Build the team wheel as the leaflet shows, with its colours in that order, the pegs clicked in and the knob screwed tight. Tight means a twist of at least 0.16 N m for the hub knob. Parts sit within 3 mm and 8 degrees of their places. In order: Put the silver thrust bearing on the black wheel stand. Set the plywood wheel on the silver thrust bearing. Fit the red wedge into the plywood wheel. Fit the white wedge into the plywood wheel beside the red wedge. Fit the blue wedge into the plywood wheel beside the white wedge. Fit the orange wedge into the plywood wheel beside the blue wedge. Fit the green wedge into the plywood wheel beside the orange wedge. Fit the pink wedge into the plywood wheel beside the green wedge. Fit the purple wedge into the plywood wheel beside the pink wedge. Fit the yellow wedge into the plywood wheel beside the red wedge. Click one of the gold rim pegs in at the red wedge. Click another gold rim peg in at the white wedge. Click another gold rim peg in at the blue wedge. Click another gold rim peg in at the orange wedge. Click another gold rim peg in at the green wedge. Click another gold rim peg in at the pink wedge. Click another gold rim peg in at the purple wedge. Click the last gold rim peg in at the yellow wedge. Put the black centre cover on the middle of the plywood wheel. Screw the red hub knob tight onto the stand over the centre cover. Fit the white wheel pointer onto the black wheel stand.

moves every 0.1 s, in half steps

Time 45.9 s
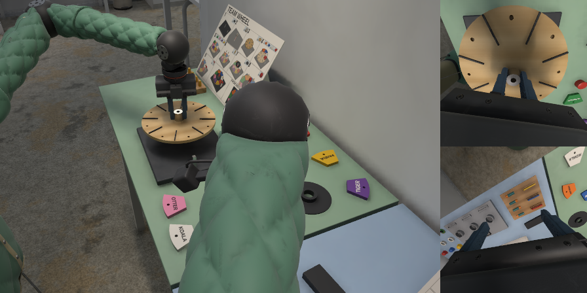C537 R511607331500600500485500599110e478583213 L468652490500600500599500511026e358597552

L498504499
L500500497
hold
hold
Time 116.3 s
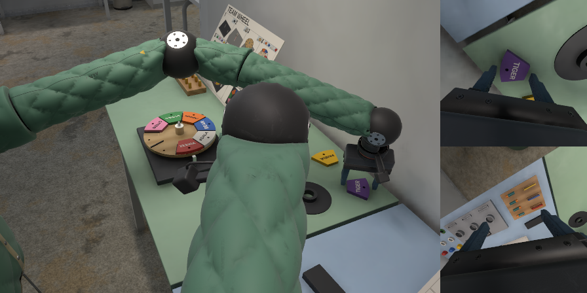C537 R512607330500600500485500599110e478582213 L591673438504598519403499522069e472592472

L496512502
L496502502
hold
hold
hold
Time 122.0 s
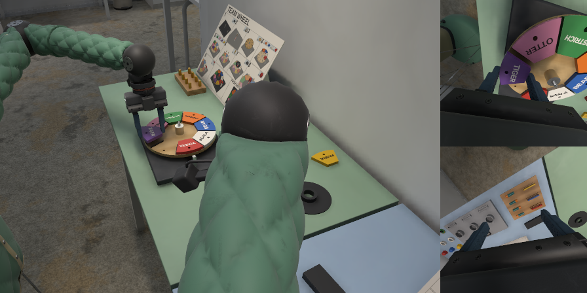C537 R511607331500600500485500599110e478583213 L449660481507598481593500537056e336614553

L498518499
L500512497
L501506498
L504500501
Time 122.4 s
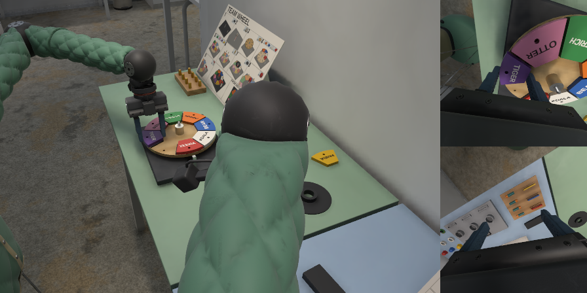C537 R511607331500600500485500599110e478583213 L449664481507598481593500537056e336615553

L504498501
L503498500
L501498498
hold
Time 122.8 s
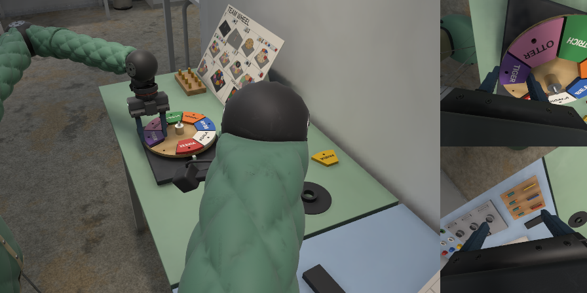C537 R511607331500600500485500599110e478583213 L450664481507598481593500537056e336614553

L500498497
hold
hold
L498500499500500500513
hold
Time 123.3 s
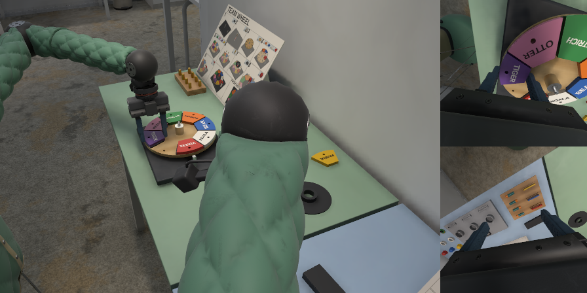C537 R511607330500600500485500599110e478583213 L450664481507598481593500537056e336614553

hold
hold
hold
hold
L498490496
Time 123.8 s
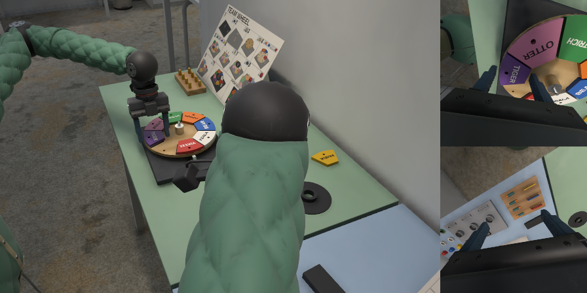C537 R511607331500600500485500599110e478583213 L450664481507598481593500537069e336614553

L498478496
L515464494503506500500e532472501
L547448488504516501500
L583450480509528502500
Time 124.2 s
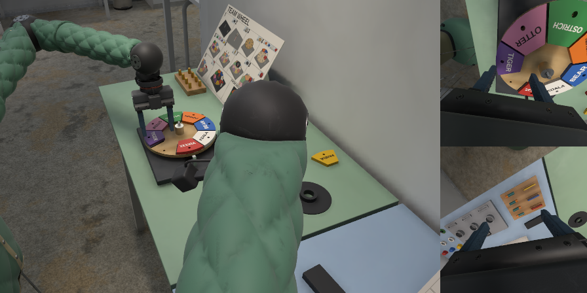C537 R511607330500600500485500599110e478583213 L456656480506598483596500530069e342610553

L616472473512538504500
L633496470513546502500e675430477
L640504471514550501500e674436466
L637506476515552497500e664450456
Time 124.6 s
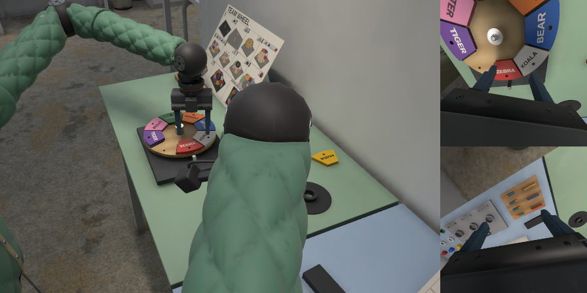C537 R512607331500600500485500599110e478583213 L484656474499600491600501497069e374595549

L637508479516552495500e656462450
L639508483516554495500e647472446
L641508487516556495500e640484441
L644508489516556492500e630492438
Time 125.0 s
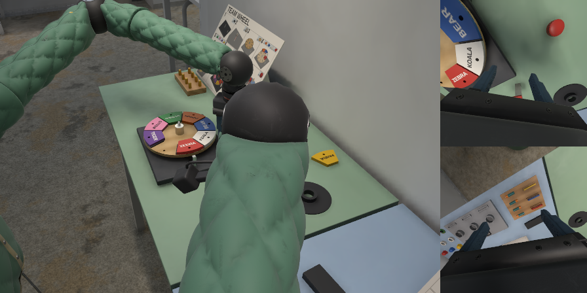C537 R512607330500600500485500599110e478583213 L513658471500600503591501459069e404589539

L643508493516556489500e617498438
L646506496514556488500e611504436
L647504499512554487500e604510436
L644506499511552486500e596518437
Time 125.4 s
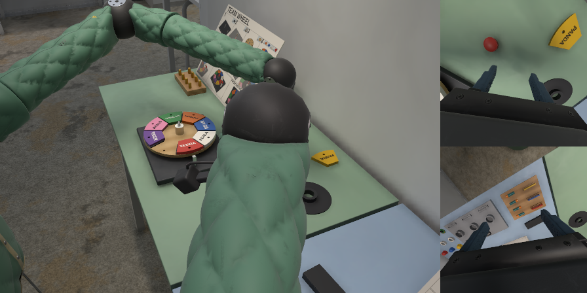C537 R512607330500600500485500599110e477583213 L544660470510599510569501427069e426588526

L642508498509548484500e595526434
L636510500508544486500e587530435
L624514502507538488500e581534436
L600518501504528491500e569536442
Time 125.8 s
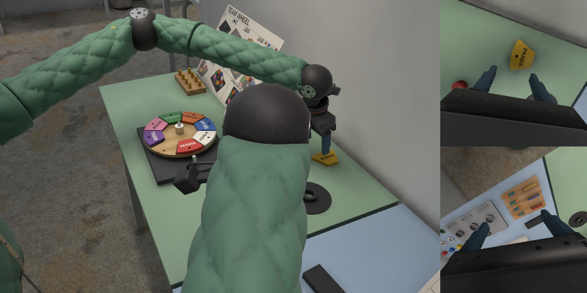C537 R512607330500600500485500599110e477583213 L571663469520598510544500410069e442592514

L572520502503516492500
L542516504
L519510505501502496500
L505502504
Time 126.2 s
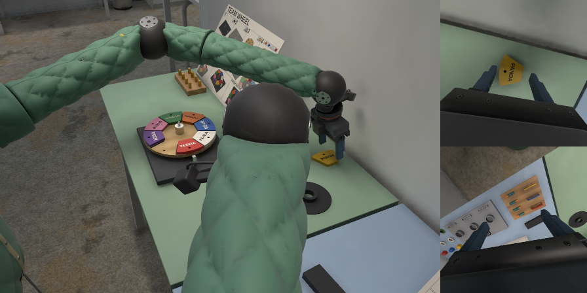C537 R512607330500600500485500599110e477583213 L580667469522597510540500408069e449596508

L498500503
hold
hold
hold
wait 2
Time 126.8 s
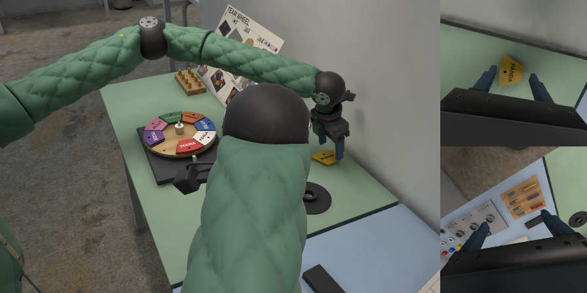C537 R512607330500600500485500599110e477583213 L580667469523597510540500408069e449596509

L496498505
hold
hold
hold
L493506502
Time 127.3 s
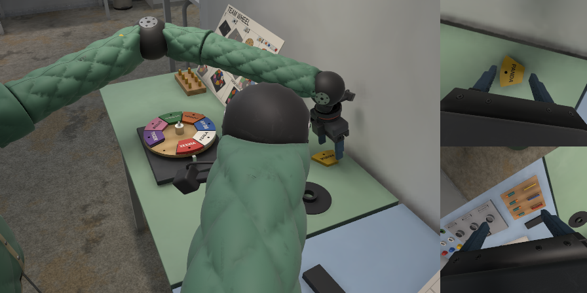C537 R512607330500600500485500599110e477583213 L579667469523597510540500408069e449596509

L489516504500498500500
L488528503500494500500
L490532503500494500500
L495524504500496500500
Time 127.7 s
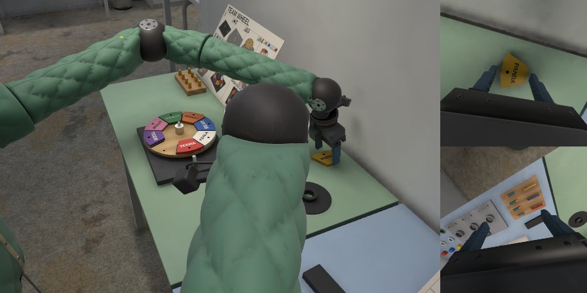C537 R512607330500600500485500599110e477583213 L578673470522597511542500409069e448599510

L498512503
Le515508487
hold
hold
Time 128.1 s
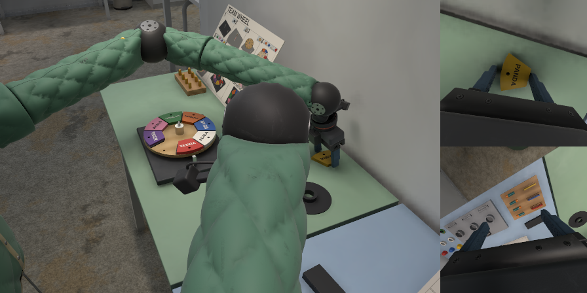C537 R512607330500600500485500599110e477583213 L578674470522597511543500410069e448599510

hold
L497498500498500499460
L497498500498500499460
L496496502500500500460
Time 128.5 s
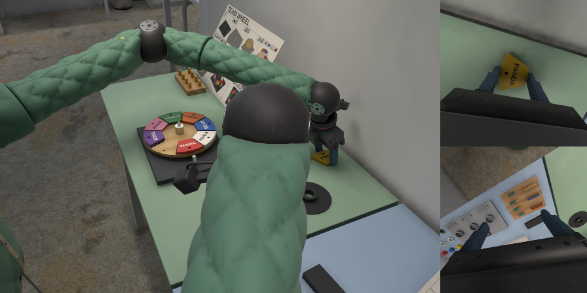C537 R512607330500600500485500599110e477583213 L578675470523597511543500410057e448599510

L499496502500500500490
L499494502500500500490
L497486500500498500490
L489472502500494500500
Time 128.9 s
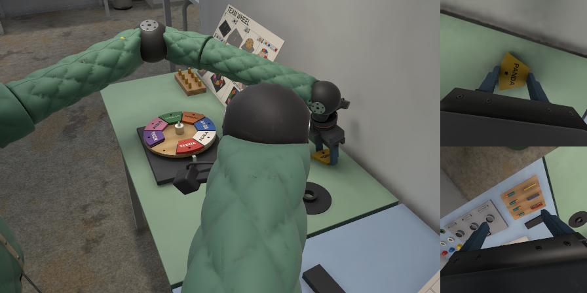C537 R512607330500600500485500599110e477583213 L578673470522597511544500410056e448599510

L452456504500476500500
L409446504500454500500e464462528
L375450505500434500500e445454539
L358460505499424502500e441460541
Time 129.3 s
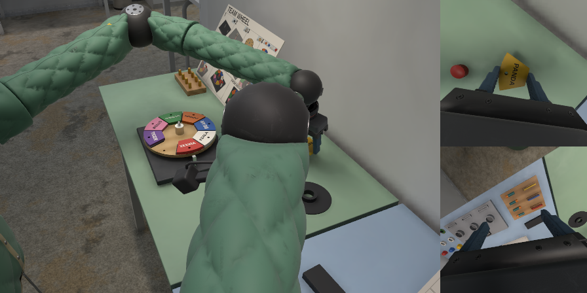C537 R511607330500600500485500599110e477583213 L559664470518597518572499431056e439590517

L351474505499416502500e443472539
L354480504499414502500e445476536
L358482502499414502500e447482533
L362482503498414503500e450486530
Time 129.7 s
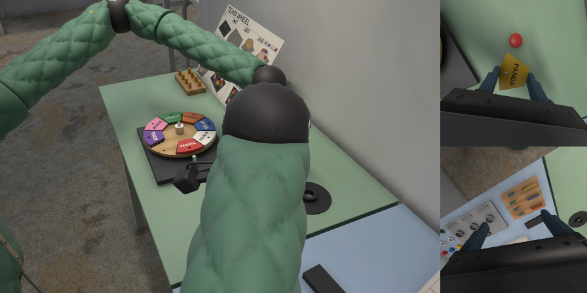C537 R512607330500600500485500599110e477583213 L529660471505597525599499484056e424584526

L358484502499412504500e447492530
L360482499500412503500e443494532
L360482499499414502500e437496533
L356482498499412502500e425498539
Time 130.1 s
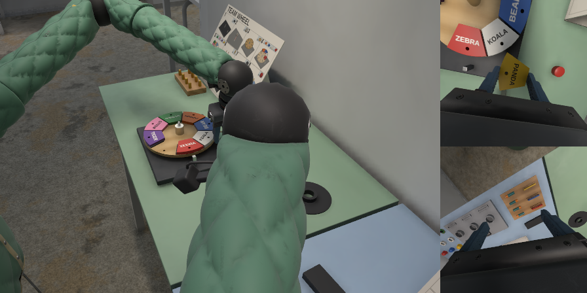C537 R512607330500600500485500599110e477583213 L501656471490597522589499545056e409581534

L353484499499414502500e420506539
L351486497499418502500e413512539
L357490497498426503500e408518538
L374496497498440503500e419522531
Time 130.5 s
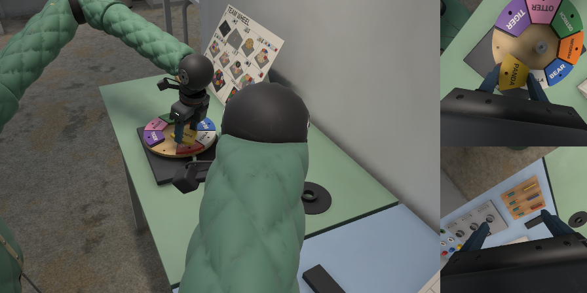C537 R511607330500600500485500599110e477583213 L472654470480597513553499585056e389583543

L404504497500460503500
L430510497499476502500
L462510497499490502500
L483508499
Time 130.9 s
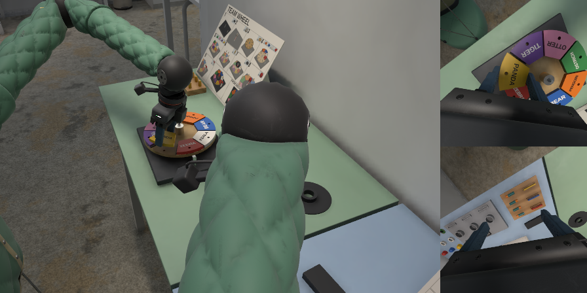C537 R511607330500600500485500599110e478583213 L460656470478597510540500592056e378587547

hold
hold
hold
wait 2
L500498497
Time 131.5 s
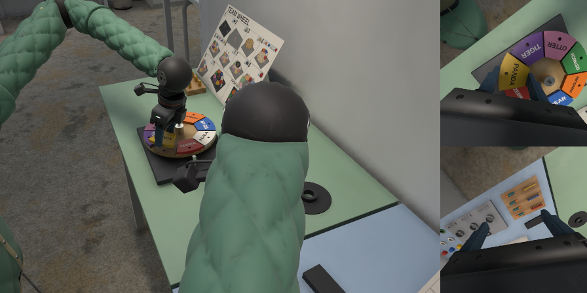C537 R511607330500600500485500599110e478583213 L459657470478597510540500592056e377588547

L501498496
hold
hold
hold
L498506499
